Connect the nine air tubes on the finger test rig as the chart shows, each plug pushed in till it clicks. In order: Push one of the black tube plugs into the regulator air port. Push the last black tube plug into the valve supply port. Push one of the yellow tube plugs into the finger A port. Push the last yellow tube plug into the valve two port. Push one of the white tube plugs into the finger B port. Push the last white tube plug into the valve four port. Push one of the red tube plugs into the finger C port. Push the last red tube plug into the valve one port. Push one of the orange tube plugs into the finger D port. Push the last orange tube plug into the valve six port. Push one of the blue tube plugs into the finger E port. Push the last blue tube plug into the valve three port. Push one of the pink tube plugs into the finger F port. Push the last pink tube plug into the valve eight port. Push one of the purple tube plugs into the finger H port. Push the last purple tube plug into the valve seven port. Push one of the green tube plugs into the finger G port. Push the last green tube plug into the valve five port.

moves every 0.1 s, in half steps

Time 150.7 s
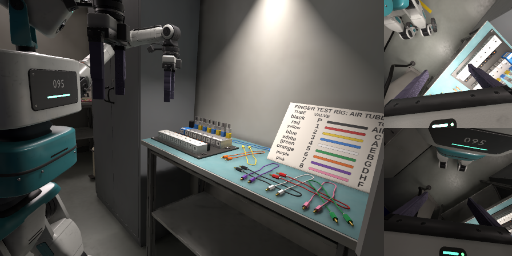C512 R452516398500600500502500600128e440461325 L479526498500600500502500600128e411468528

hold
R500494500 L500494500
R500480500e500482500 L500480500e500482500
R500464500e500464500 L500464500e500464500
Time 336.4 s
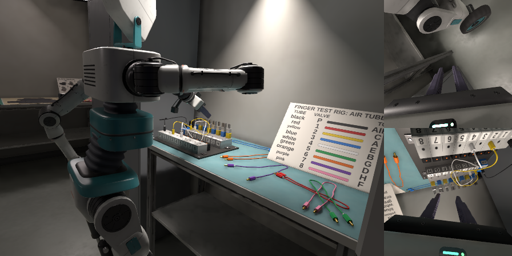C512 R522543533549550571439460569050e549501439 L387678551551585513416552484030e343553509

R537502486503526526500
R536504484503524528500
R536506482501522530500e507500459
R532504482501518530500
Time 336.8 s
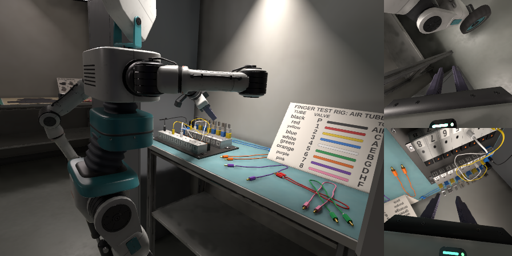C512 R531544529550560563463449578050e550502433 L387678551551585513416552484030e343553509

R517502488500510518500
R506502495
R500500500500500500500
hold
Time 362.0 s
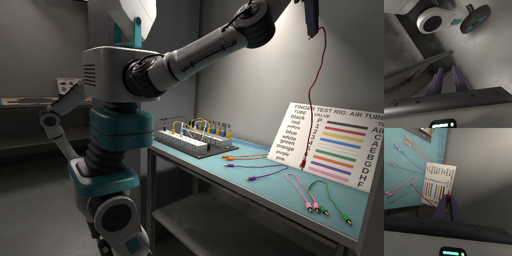C512 R601460459542578546555438556012e538469401 L387678551551585513416552484030e343553509

R445520563486476500500e503496512
R446520557486476498500
R450522554486474498500
R454524554486474498500
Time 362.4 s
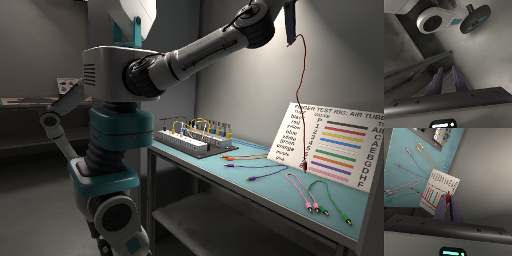C512 R589465472535583544541444572012e539469404 L387678551551585513416552484030e344553509

R454528552487476495500
R453538548487476493500
R453548544485476496500
R454558541485476496500e506514501
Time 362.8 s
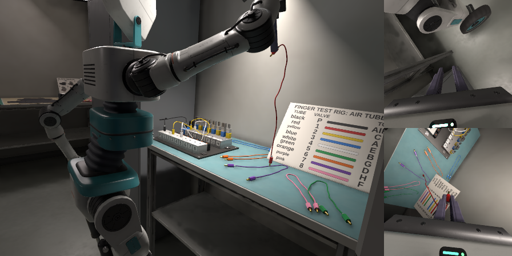C512 R578473483531586541525451584012e541471407 L387678551551585513416552484030e344553509

R454564539487476493500
R448558542489476491500
R441550547489476491500
R436544554489476493500
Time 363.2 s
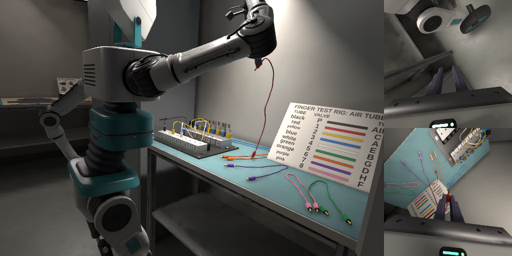C512 R567486492530587538505459591012e543474409 L387678551551585513416552484030e344553509

R432538558489478491500
R430534560489478491500
R431532562491478491500e501490548
R435534564493478489500e498486551
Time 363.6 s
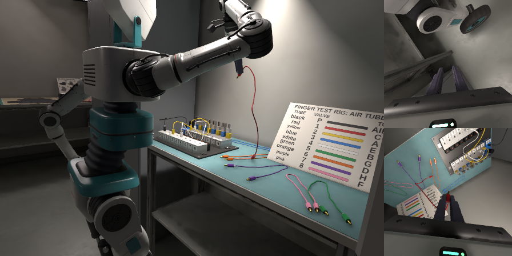C512 R551494506530588536487467593012e544473418 L387678551551585513416552484030e344553509

R439536565493480489500
R445542565493480489500
R453548562493478489500
R461554561495478489500
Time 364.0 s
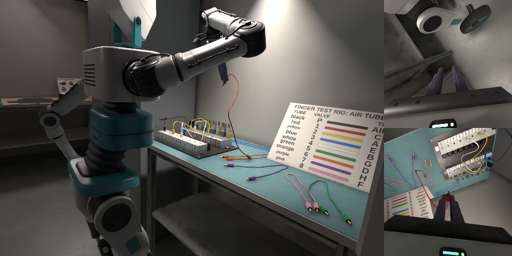C512 R539504520533588535469475592012e543472431 L387678551551585513416552484030e344553509

R463558563494478487500
R464562569496478484500e493510559
R464564573496476484500e491512559
R464566573496476484500e489518562
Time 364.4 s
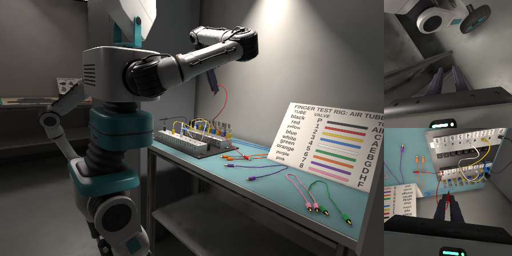C512 R531517535537585537452483586012e542475445 L387678551551585513416552484030e344553509

R464566575498476484500e485522564
R466566576500476484500e483524562
R466566576502478484500e481526561
R466568576502478484500e479532561
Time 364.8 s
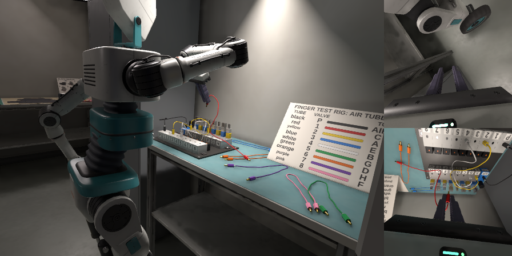C512 R523532551540581543436491576012e537480460 L387678551551585513416552484030e343553509

R468568576502478484500e476532557
R472570572504478485500
R476574567505480487500
R482580554505484489500
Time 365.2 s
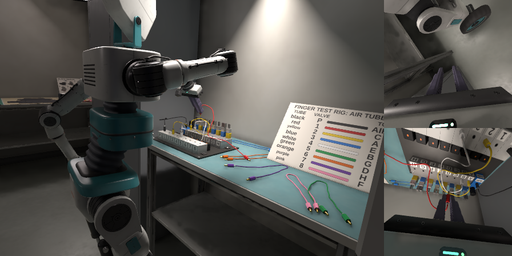C512 R516548567541576551424498564012e532488472 L387678551551585513416552484030e344553509

R490582539503490492500e483542530
R501578526502494496500
R508566517
R509540507
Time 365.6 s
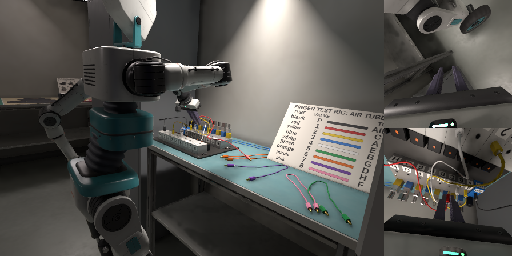C512 R515565574541573554420500560012e529498477 L387678551551585513416552484030e344553509

R504512502502500500500
hold
hold
hold
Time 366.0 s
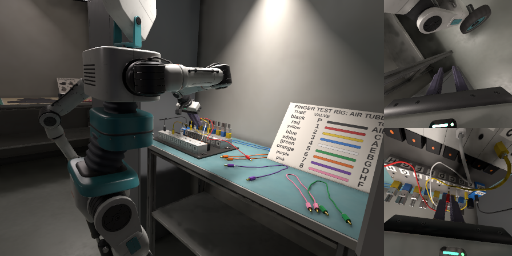C512 R516567574541573555420500560012e529499477 L387678551551585513416552484030e344553509

R502508500
R504514500
R502516500
R502512500
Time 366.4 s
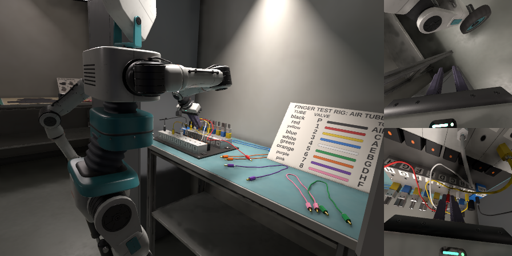C512 R516569574541573555420500560012e529501477 L387678551551585513416552484030e344553509

R500508502
R500506504
R502504504
R502504504
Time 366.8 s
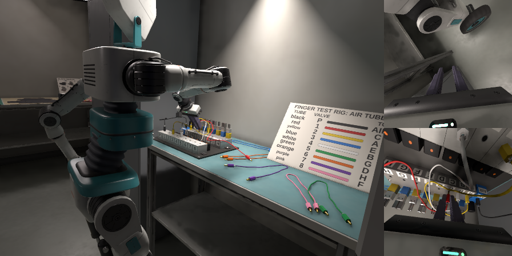C512 R516571575541573555420500560012e529502477 L387678551551585513416552484030e344553509

R502506502
R500508500
R500510500
R500512500
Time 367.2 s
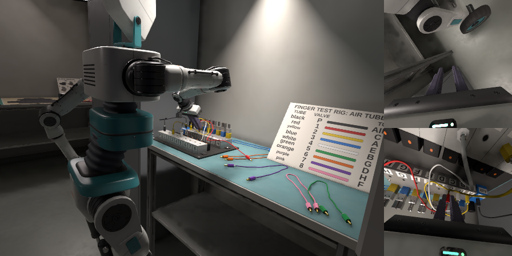C512 R516571575541572555420500560012e529502478 L387678551551585513416552484030e344553509

R502514500
hold
R502506500
hold
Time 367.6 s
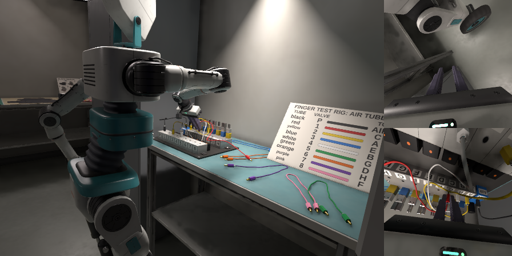C512 R516572575541573555420500560012e529503478 L387678551551585513416552484030e344553509

hold
R502512500
R502520500e496504504
R502524500
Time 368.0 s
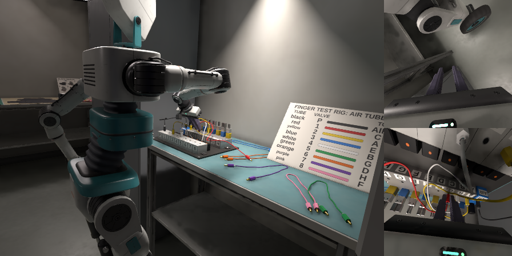C512 R516573575541572555420500560012e528503478 L387678551551585513416552484030e344553509

R502528500498500500500
R502534500
R502532500
hold
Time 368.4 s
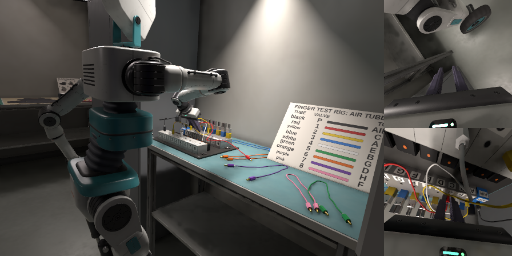C512 R516574575543571556420500560012e528504478 L387678550551585513416552484030e344553509

hold
R504520500
R504510500
R502502500
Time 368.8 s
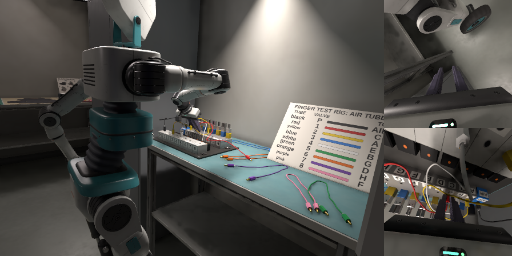C512 R516574575542572556420500560012e528504478 L387678551551585513416552484030e344553509

R502496500
hold
hold
R502496498500500500510
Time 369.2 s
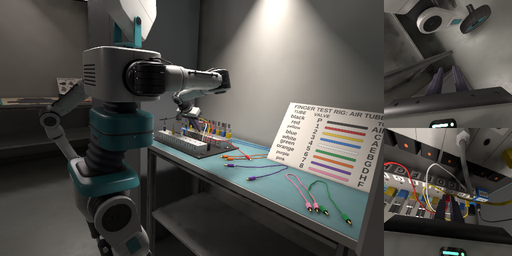C512 R516574575541573555420500560012e528504478 L387678551551585513416552484030e344553509

hold
hold
hold
hold
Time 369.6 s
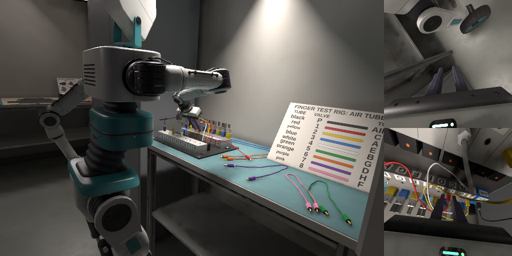C512 R517574575541573555420500560022e529503478 L387678551551585513416552484030e344553509

hold
R493486493
R482462480e504472496
R475440473500500500503e505454491
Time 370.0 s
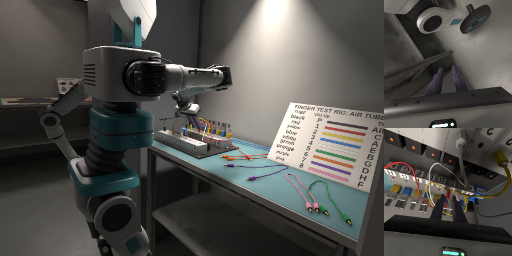C512 R514568572541573555420500560022e529500477 L387678551551585513416552484030e344553509

R477422472
R487414477498496498521
R500412480496486496500
R512430483496478496528
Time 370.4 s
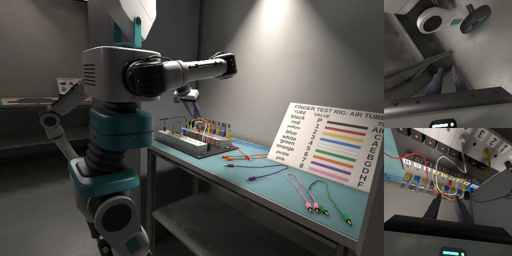C512 R512549567538573557416502554050e532490472 L387678551551585513416552484030e344553509

R523462487495470494500
R531486488495466493500e532486446
R535494486493466493500
R536496482491466491500
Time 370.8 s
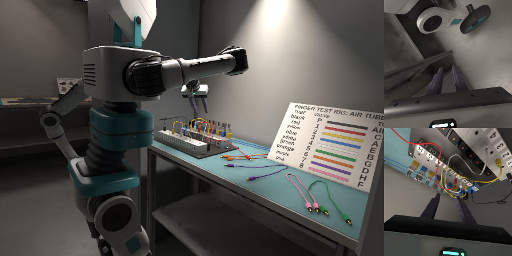C512 R519546564527574562405509531050e539486460 L387678551551585513416552484030e344553509

R538498480491466489500
R543498475489468489500
R549498470483470490500
R554500464479474490500
